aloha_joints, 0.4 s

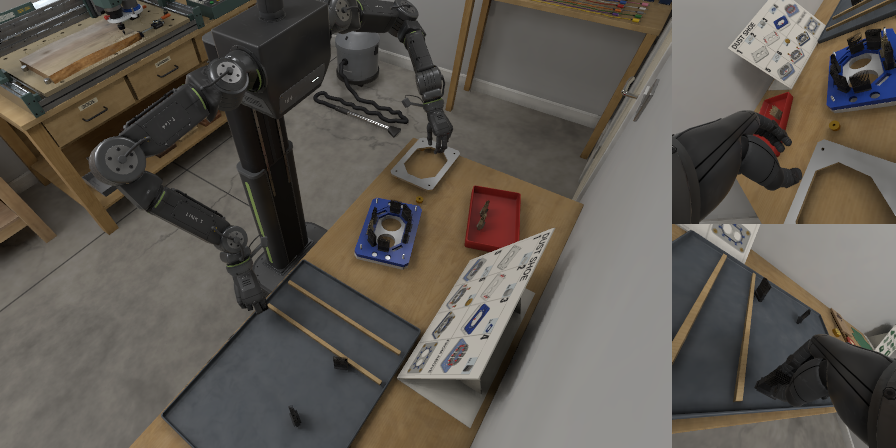R joints 55 94 -110 115 2 -40 112, 324 -476 926, 0 0 -100, 86 -51 0, 5, tips 11 28 105, 20 44 106, 6 47 105, -8 34 50, -17 33 46. L joints 28 71 -53 121 49 -44 23, 438 244 1001, 0 0 -100, -86 50 0, 30, tips 13 -18 105, 20 -61 105, 6 -61 105, -9 -33 56, -18 -32 50. Torso joints 884. Base. Camera 823 -736 1873, -41 48 -78, 80 59 -5
[0.484, 1.231, -0.923, 2.107, 0.854, -0.774, 0.400, 0.38, 0.013, -0.018, 0.105, 0.020, -0.061, 0.105, 0.006, -0.061, 0.105, -0.009, -0.033, 0.056, -0.018, -0.032, 0.050, 0.961, 1.638, -1.923, 2.016, 0.033, -0.696, 1.954, 0.06, 0.011, 0.028, 0.105, 0.020, 0.044, 0.106, 0.006, 0.047, 0.105, -0.008, 0.034, 0.050, -0.017, 0.033, 0.046, 0.884, 0.000, 0.000, 0.000]

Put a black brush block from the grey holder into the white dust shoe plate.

[0.485, 1.230, -0.923, 2.107, 0.855, -0.774, 0.399, 0.38, 0.013, -0.018, 0.105, 0.020, -0.061, 0.105, 0.006, -0.061, 0.105, -0.009, -0.034, 0.055, -0.018, -0.032, 0.050, 0.972, 1.692, -1.884, 2.067, 0.103, -0.698, 1.871, 0.00, 0.013, 0.039, 0.101, 0.019, 0.042, 0.104, 0.005, 0.043, 0.103, -0.008, 0.034, 0.047, -0.018, 0.034, 0.044, 0.884, 0.000, 0.000, 0.000]
